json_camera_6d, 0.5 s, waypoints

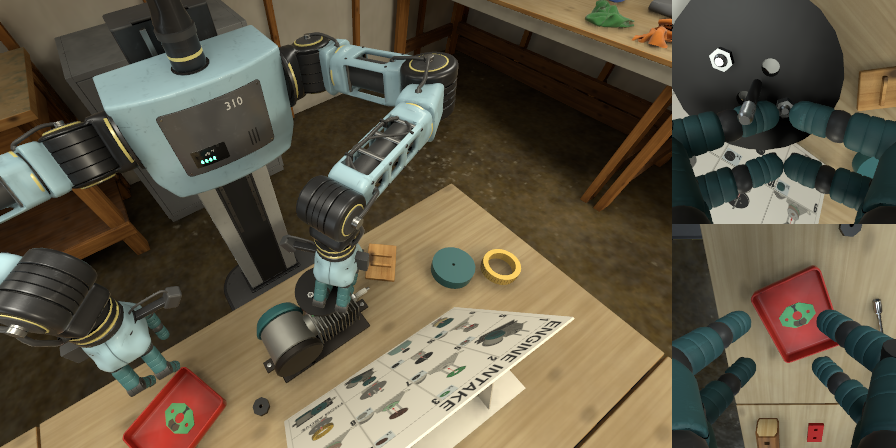R -274 200 510, 7 60 79, 54 64 -54, 41, tips 18 -29 131, 19 29 131, -19 28 131, -19 -29 131. L 9 113 599, 7 60 80, 29 -78 56, 5, tips 19 11 109, 19 -11 109, -19 -8 108, -19 8 108. Base. Camera 723, -7 -60 -79
{"right": {"position": [-0.274, 0.200, 0.510], "rotation": [0.837, -0.470, 0.281, 0.543, 0.645, -0.538], "gripper": 0.041, "thumb": [0.018, -0.029, 0.131], "index": [0.019, 0.029, 0.131], "middle": [-0.019, 0.028, 0.131], "ring": [-0.019, -0.029, 0.131]}, "left": {"position": [0.009, 0.113, 0.599], "rotation": [-0.954, -0.193, 0.228, 0.290, -0.775, 0.561], "gripper": 0.005, "thumb": [0.019, 0.011, 0.109], "index": [0.019, -0.011, 0.109], "middle": [-0.019, -0.008, 0.108], "ring": [-0.019, 0.008, 0.108]}, "base": [0.000, 0.000, 0.000]}

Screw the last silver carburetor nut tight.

{"right": {"position": [-0.274, 0.200, 0.510], "rotation": [0.838, -0.468, 0.282, 0.541, 0.641, -0.544], "gripper": 0.041, "thumb": [0.018, -0.029, 0.131], "index": [0.019, 0.029, 0.131], "middle": [-0.019, 0.029, 0.131], "ring": [-0.019, -0.029, 0.131]}, "left": {"position": [0.002, 0.096, 0.613], "rotation": [-0.546, 0.689, -0.476, -0.835, -0.402, 0.376], "gripper": 0.008, "thumb": [0.019, 0.012, 0.109], "index": [0.019, -0.012, 0.109], "middle": [-0.019, -0.011, 0.109], "ring": [-0.019, 0.011, 0.108]}, "base": [0.000, 0.000, 0.000]}
